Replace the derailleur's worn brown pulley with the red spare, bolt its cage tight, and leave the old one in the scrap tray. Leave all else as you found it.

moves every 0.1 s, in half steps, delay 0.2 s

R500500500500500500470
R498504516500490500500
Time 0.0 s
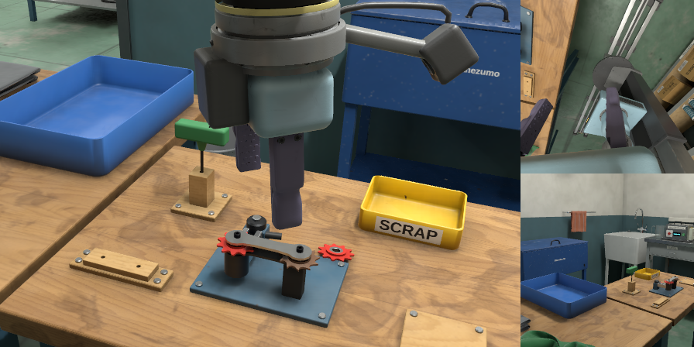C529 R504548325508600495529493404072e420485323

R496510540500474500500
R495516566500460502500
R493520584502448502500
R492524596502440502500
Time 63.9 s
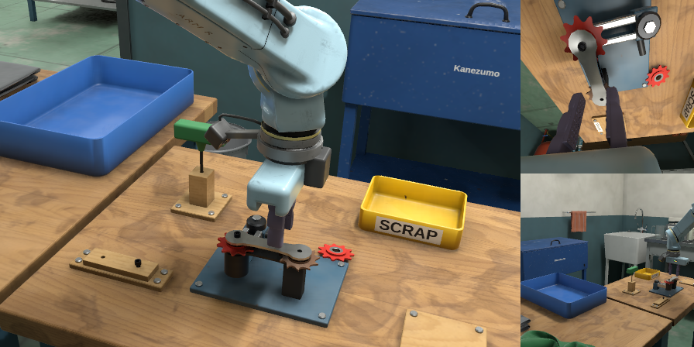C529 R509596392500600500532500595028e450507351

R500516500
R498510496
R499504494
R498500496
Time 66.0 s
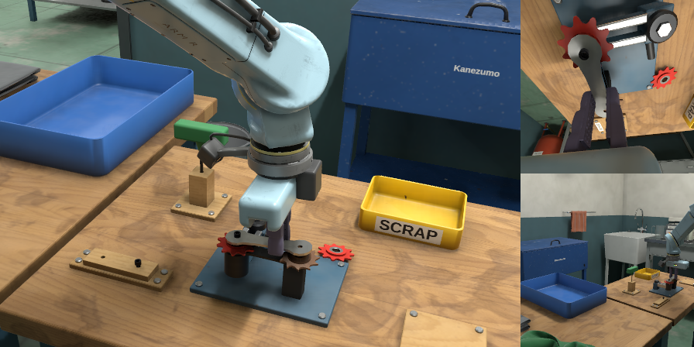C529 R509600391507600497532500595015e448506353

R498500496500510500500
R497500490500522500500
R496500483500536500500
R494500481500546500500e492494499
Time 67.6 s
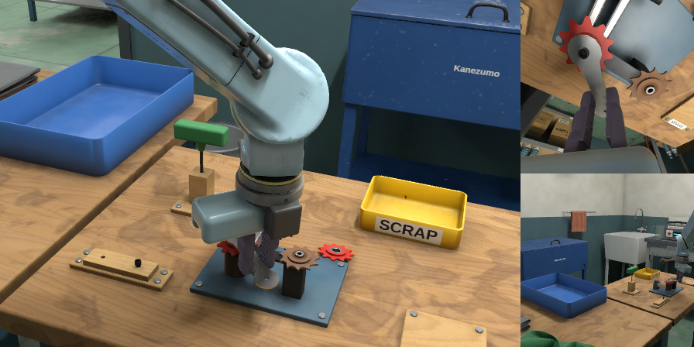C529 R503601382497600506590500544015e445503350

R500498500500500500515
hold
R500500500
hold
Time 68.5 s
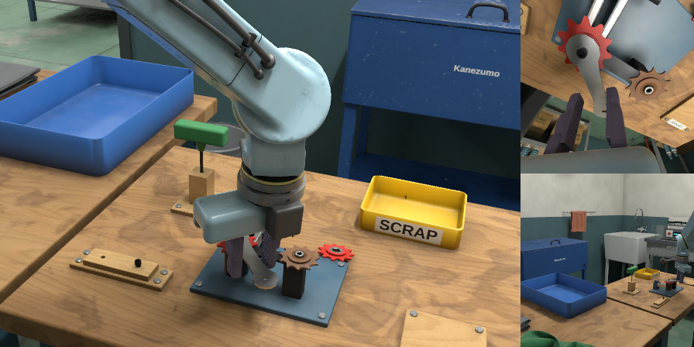C529 R504601383497600506590500544030e446503350

R516478500526564505500
R528482499530572503524
R538490502530574499500
R544494503529576493500
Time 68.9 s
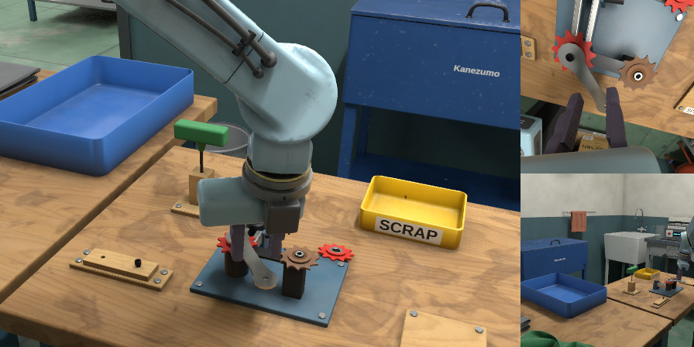C529 R506597383498598520599499511030e445501347

R544496501527576489500
R540496500525568489500
R530498501519554488500
R520498500511538489500
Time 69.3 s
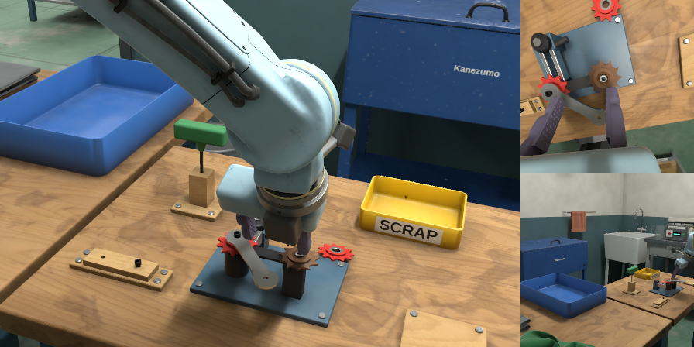C529 R515595383519591537589500455054e444499344

R508498501505516494500
hold
R500500500
hold
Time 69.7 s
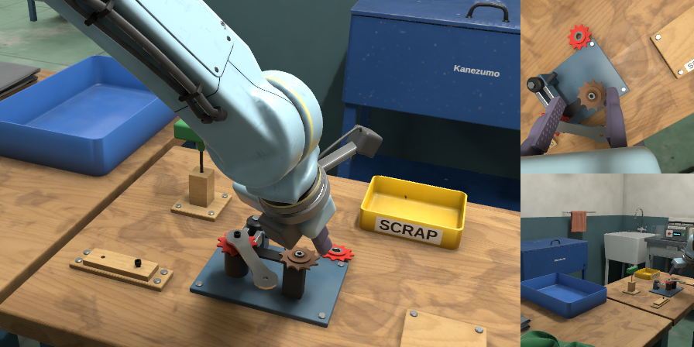C529 R520595383535586537572500431054e442499345

R500506500
R500514500
R500520500
R500522500
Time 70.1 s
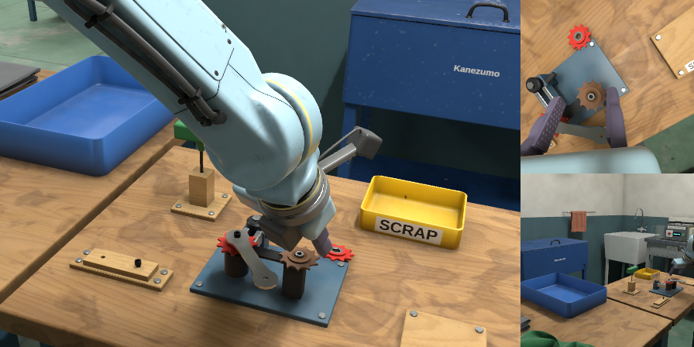C529 R520596383536586538573500431054e442499345

R500520500
R500518500e513506493
R498512502e509504493
R496504504e502500498
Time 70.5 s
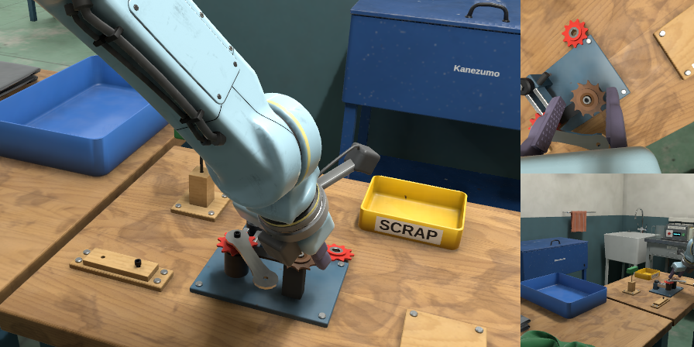C529 R520600383535586538573500431054e445500345

R496500504
hold
hold
R500500500500500500460
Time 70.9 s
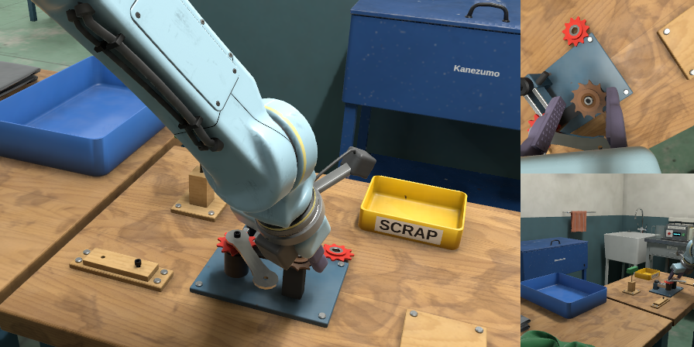C529 R519601384535586538573500431054e446501344

R500500500500500500460
R500500500500500500460
R500500500500500500460
R500500500500500500490
R500500500500500500490
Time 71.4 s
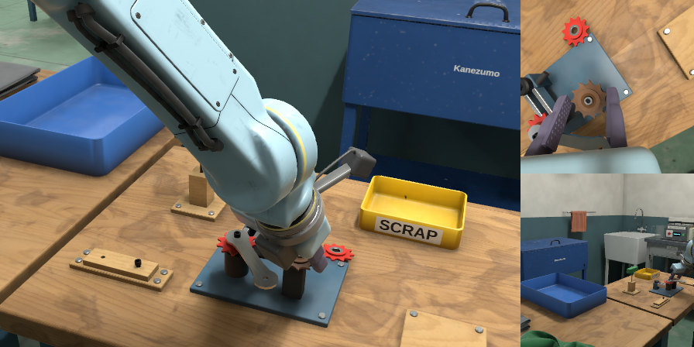C529 R519601384535586538573500431045e446501344

R500500500500500500490
R500498500
R500496500
R500496500
hold
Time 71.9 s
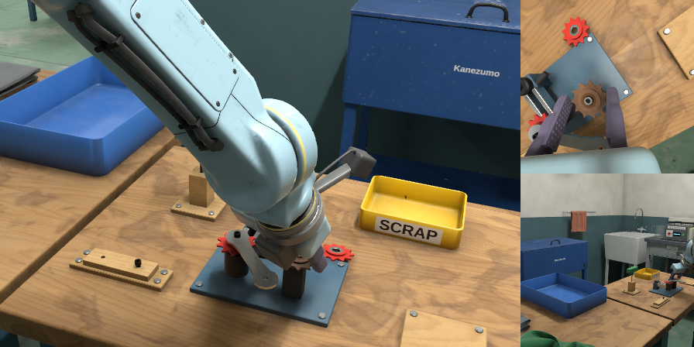C529 R519601384535586538573500431045e446501344

hold
R500496500
R500490500
R500484500
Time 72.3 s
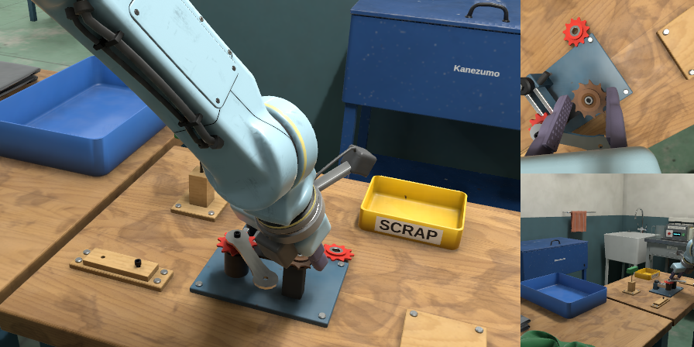C529 R519601384535586538573500431045e446500344

R504482504
R525480527
R551482552
R567496568500498498500
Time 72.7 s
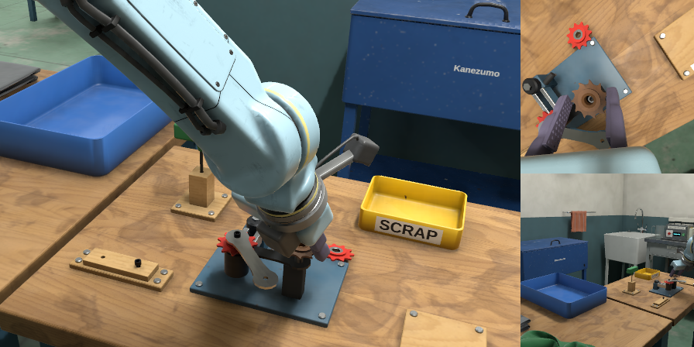C529 R520597385535586538573500431045e444499344

R575506573
R578512575502498498500
R576514577504498498500
R574514575504498496500
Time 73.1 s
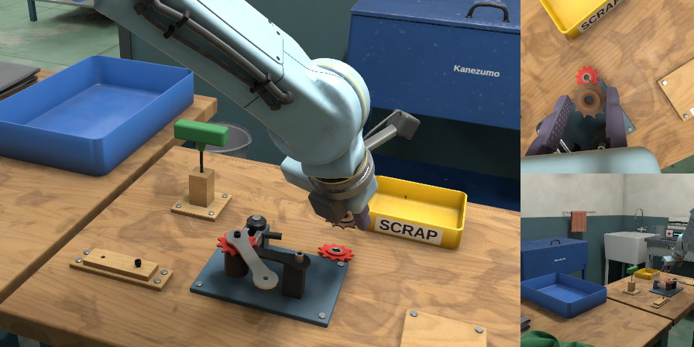C529 R535596400535585538573500432045e449509356

R576514575
R569512568502498498500
R562510559502498498500
R559508553502498498500
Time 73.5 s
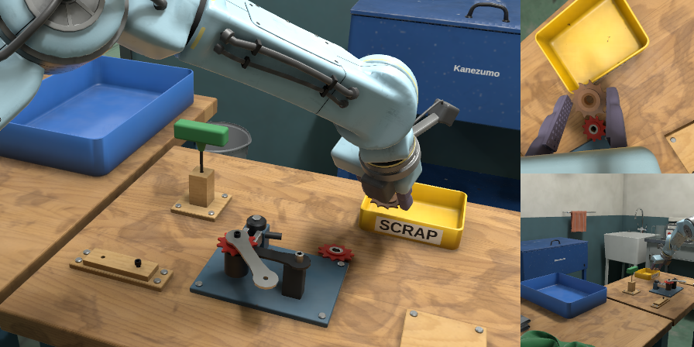C529 R551600416536585540574500433045e459528367

R549510548502498498500
R538506536
R522504520
hold
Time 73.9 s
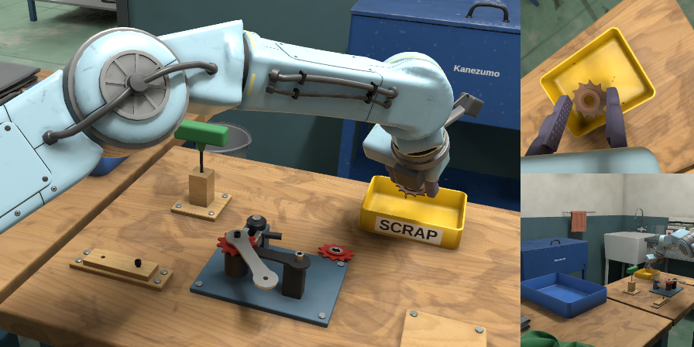C529 R562601428536584541575500434045e470547370

hold
hold
R498522498
R498540498
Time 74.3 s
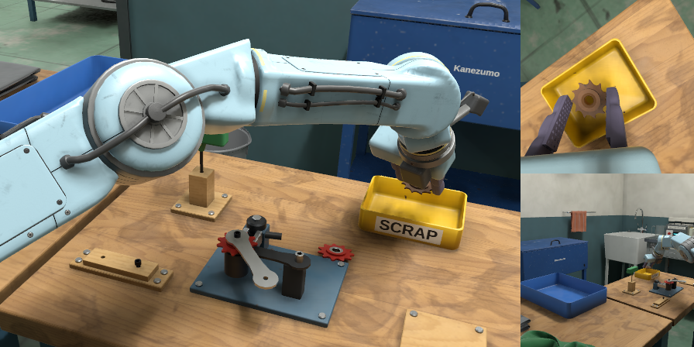C529 R564602429536584541575500434045e474554370

R498550500
R498548498
R500536500
R500522500
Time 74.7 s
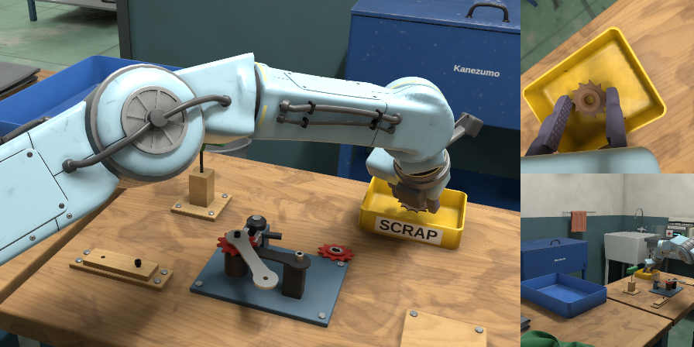C529 R564611429536584541575500434045e473555371

R500510498
hold
hold
R500500500500500500510
